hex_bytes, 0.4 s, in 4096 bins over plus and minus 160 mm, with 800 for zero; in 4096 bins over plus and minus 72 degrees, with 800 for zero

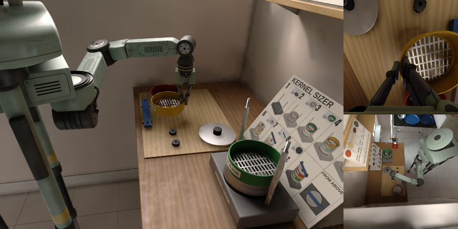R 61 506 909, 0 100 0, -100 0 2, 6. Base. Camera 593, 1 54 84, 100 -1 0

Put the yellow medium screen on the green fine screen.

BBC87A5A88018074A7FFF800800800
